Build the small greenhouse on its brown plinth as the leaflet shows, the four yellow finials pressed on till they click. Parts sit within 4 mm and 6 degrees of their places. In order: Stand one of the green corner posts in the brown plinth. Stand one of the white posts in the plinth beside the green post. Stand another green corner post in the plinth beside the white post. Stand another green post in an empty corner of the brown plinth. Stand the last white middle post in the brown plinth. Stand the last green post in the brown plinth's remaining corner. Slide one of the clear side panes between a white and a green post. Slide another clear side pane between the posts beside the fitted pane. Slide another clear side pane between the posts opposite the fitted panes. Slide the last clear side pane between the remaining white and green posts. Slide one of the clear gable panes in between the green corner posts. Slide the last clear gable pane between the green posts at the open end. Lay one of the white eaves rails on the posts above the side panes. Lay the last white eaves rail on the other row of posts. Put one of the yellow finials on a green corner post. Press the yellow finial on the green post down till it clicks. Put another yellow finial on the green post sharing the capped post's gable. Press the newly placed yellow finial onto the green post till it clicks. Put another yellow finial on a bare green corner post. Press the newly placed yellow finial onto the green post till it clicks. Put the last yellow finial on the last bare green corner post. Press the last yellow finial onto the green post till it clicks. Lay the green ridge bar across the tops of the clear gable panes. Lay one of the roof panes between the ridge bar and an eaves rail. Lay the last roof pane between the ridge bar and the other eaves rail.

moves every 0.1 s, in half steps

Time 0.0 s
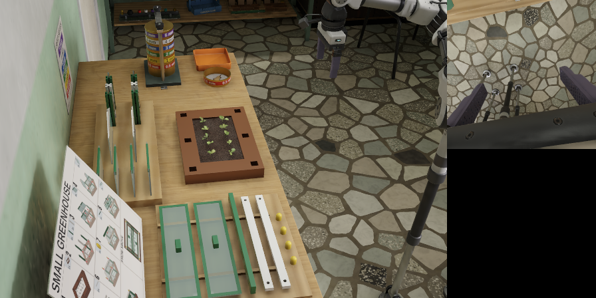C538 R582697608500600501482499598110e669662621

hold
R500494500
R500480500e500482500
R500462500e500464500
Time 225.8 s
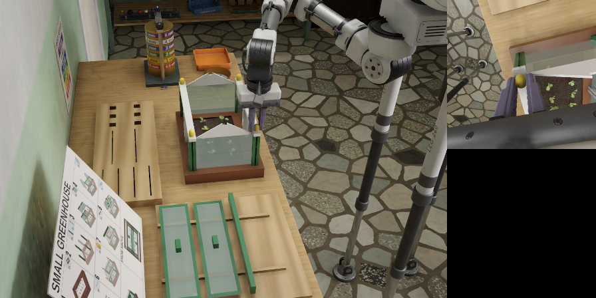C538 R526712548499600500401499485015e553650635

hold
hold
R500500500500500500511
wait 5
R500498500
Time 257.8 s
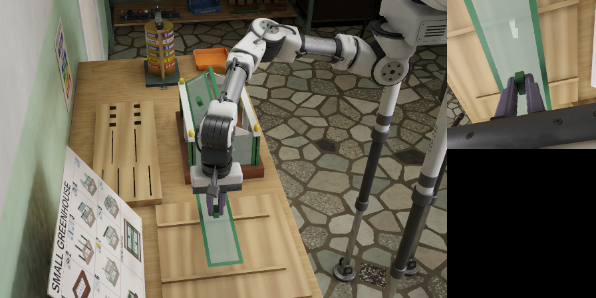C538 R498716473498600499401498485013e528650558

R502388517499500501500
R505402541500500506500e505468550
R509420568500500508500e498490581
R510448594500500511500e499498605
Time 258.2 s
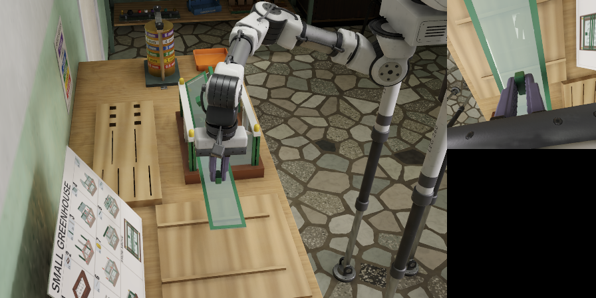C538 R500698482494600498401493485013e529643567

R511470607498498513500e502508620
R514486612498498515500e511506624
R515492614498500515500e522500624
R515494614498500515500e535490620
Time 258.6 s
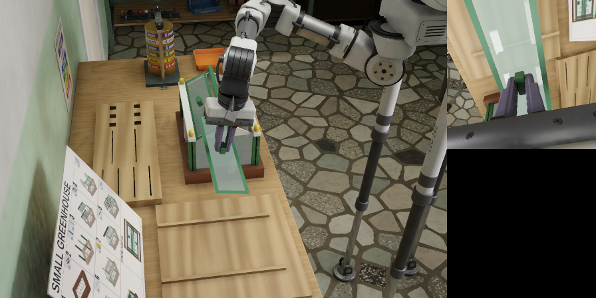C538 R502695505482598496403482484013e531643592

R515494614498500513500e545490619
R512494614498498513500e552494615
R512494614499498514500e560498613
R514494612498500515500e569502610
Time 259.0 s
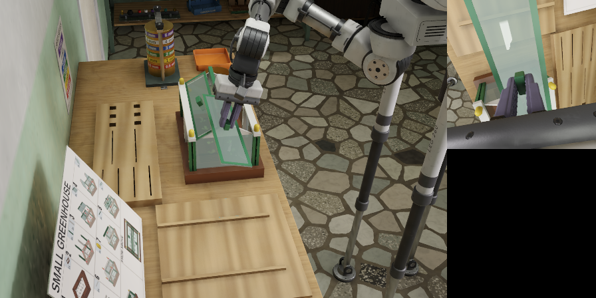C538 R505694528472596495405472484013e541642616

R515492614498500515500e578508608
R515492614498500515500e585514604
R514492612498500515500e591522599
R514492612498500515500e600528593
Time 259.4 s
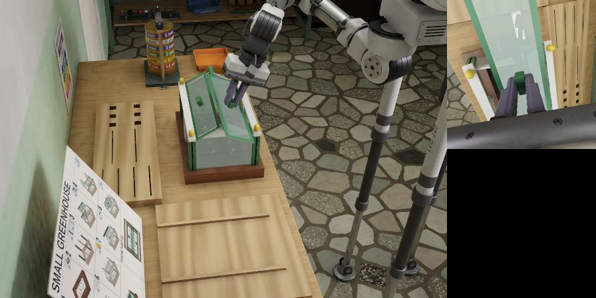C538 R508692551462592493409461484013e558645637

R514492612498498513500e607534586
R514494612499498514500e613544581
R514500610498500515500e615550568
R510522594498500513500e602556555
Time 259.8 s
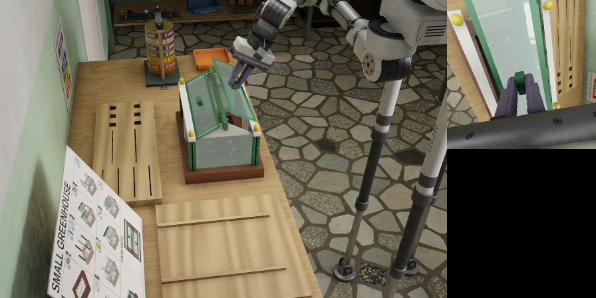C538 R510691573452588491414452484013e581654654

R508546571498500510500e585554539
R504558540
R502552514
R501532501
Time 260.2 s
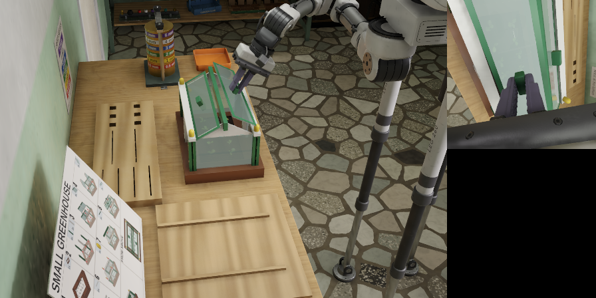C538 R511702581450586491415449484013e592663659

hold
hold
hold
R497510500500504500500
R493520501500506500500
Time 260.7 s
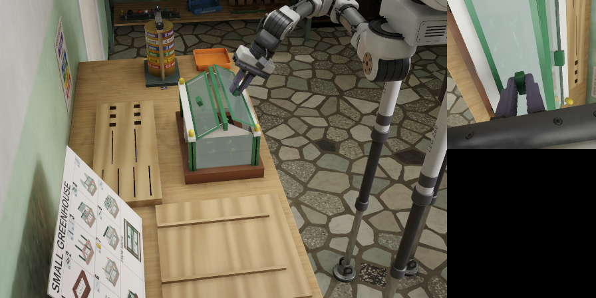C538 R511703581450586491415449485013e592664659

R494526500
R499524501
R503518500
R503510500
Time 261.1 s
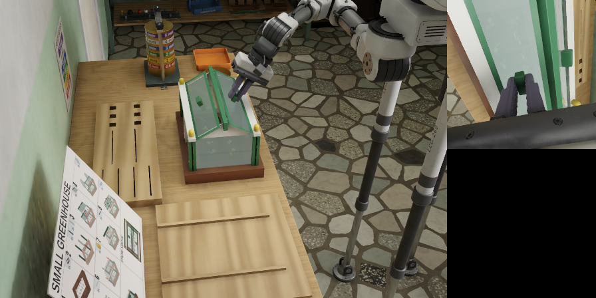C538 R510708581450586492415449487013e591667659

R503504500
hold
R503502500
R503502500
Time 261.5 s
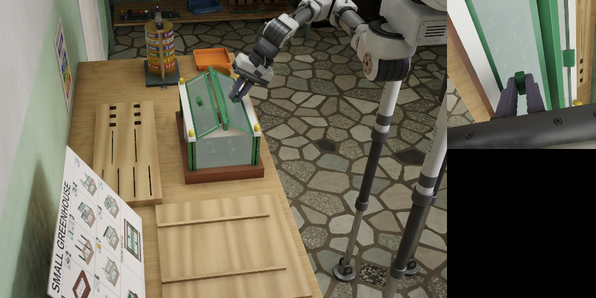C538 R511709581450586492415449487013e592667660

hold
hold
hold
R500500500500500500513
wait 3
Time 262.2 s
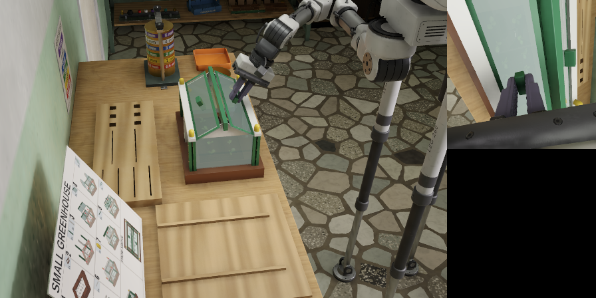C538 R511709581449586493415449486013e592667660

hold
hold
R506490500
R515472502
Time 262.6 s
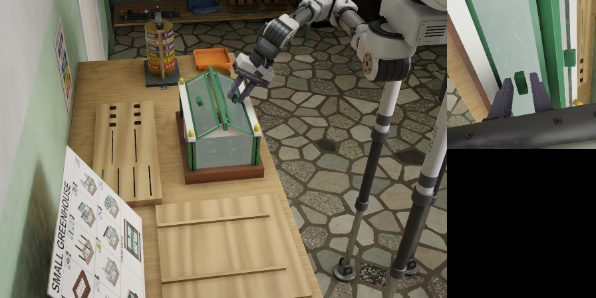C538 R511708581449586492415449487026e592667660

R525448504502500496500
R529426505502500487500e509442495
R524418505504500478534e491428487
R514424503504500469500
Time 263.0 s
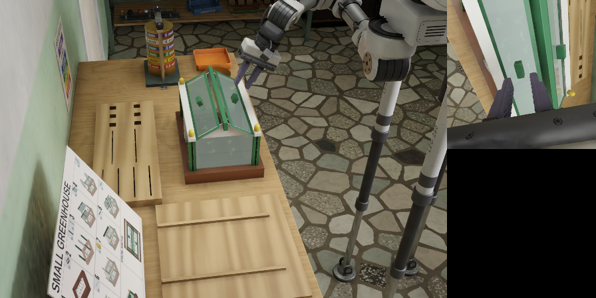C538 R516695582456590494411456486026e594657659

R506434500504500463500
R499438499506500462500
R499438499506500462500
R500440500507500463500e451444461
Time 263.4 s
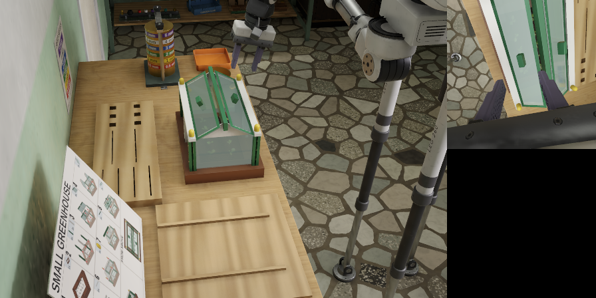C538 R517682582480598497403480485058e583646653

R500448500504500469500e462452464
R500460500504500478500
R500476500502500485500
R500490500
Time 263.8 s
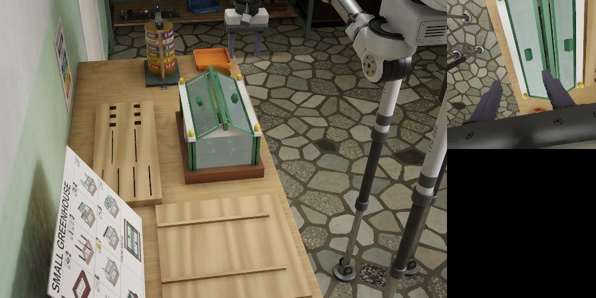C538 R517673582498600500401498484060e577638647

R500498500
hold
hold
hold
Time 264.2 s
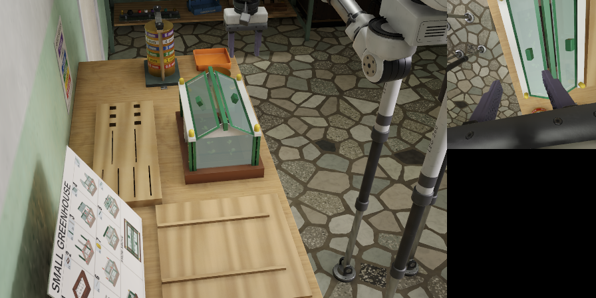C538 R517673582499600500401499484060e577638647

hold
hold
hold
hold
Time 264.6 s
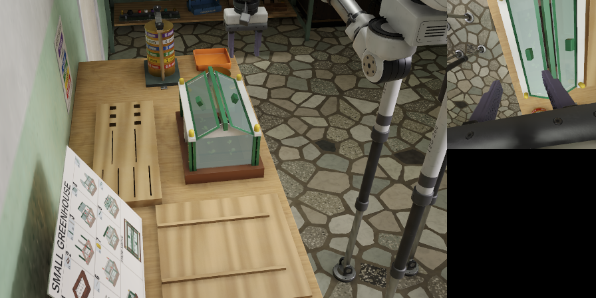C538 R517673582499600500401499484060e577638647

hold
hold
hold
hold
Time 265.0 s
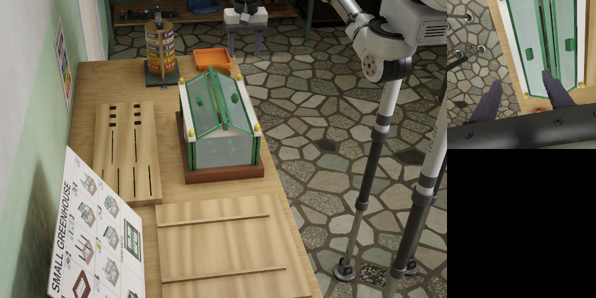C538 R517673582499600500401499484060e577638647

done
